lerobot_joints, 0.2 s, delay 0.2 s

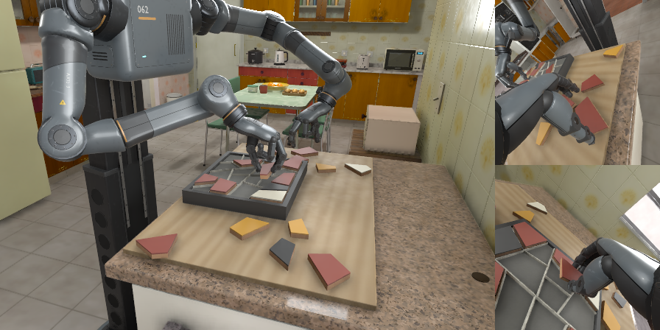R joints 8 26 -51 121 -8 -71 44, 469 -17 91, 14 3 -99, 94 31 14, 24, tips 17 25 124, 25 66 125, 6 64 124, -14 43 56. L joints 43 80 -64 98 122 -75 -106, 429 332 61, -1 0 -100, 52 85 -1, 90, tips 17 6 124, 28 -100 125, 6 -100 124, -13 -41 66. Torso joints 882. Base. Camera 846 -752 414, -47 80 -36, 86 51 2
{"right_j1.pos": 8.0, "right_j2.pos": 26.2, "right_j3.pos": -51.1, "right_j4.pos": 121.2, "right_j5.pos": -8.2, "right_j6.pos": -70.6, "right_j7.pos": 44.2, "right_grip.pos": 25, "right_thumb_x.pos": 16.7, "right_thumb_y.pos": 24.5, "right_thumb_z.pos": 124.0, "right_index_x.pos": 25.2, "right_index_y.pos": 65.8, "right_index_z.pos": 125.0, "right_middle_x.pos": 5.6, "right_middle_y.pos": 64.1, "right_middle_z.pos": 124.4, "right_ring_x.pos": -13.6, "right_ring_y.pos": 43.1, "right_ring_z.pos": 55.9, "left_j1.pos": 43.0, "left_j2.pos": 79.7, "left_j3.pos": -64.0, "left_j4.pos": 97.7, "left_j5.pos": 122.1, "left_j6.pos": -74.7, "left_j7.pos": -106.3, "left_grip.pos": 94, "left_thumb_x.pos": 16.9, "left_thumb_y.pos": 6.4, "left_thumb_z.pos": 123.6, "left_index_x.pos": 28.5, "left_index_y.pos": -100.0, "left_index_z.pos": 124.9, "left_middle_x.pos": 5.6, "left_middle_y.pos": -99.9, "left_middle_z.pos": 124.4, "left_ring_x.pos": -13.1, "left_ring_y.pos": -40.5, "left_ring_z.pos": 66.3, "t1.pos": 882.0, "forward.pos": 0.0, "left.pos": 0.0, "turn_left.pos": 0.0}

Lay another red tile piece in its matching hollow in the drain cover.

{"right_j1.pos": 6.8, "right_j2.pos": 17.6, "right_j3.pos": -55.2, "right_j4.pos": 114.8, "right_j5.pos": -22.9, "right_j6.pos": -76.9, "right_j7.pos": 55.3, "right_grip.pos": 10, "right_thumb_x.pos": 18.9, "right_thumb_y.pos": 39.5, "right_thumb_z.pos": 120.8, "right_index_x.pos": 24.2, "right_index_y.pos": 56.9, "right_index_z.pos": 123.3, "right_middle_x.pos": 5.6, "right_middle_y.pos": 59.1, "right_middle_z.pos": 122.4, "right_ring_x.pos": -13.4, "right_ring_y.pos": 42.7, "right_ring_z.pos": 56.3, "left_j1.pos": 42.2, "left_j2.pos": 79.4, "left_j3.pos": -64.1, "left_j4.pos": 96.7, "left_j5.pos": 121.9, "left_j6.pos": -73.8, "left_j7.pos": -106.5, "left_grip.pos": 93, "left_thumb_x.pos": 16.9, "left_thumb_y.pos": 6.4, "left_thumb_z.pos": 123.6, "left_index_x.pos": 28.8, "left_index_y.pos": -99.9, "left_index_z.pos": 125.0, "left_middle_x.pos": 5.6, "left_middle_y.pos": -99.2, "left_middle_z.pos": 124.1, "left_ring_x.pos": -13.2, "left_ring_y.pos": -40.6, "left_ring_z.pos": 66.4, "t1.pos": 882.1, "forward.pos": 0.0, "left.pos": 0.0, "turn_left.pos": 0.0}
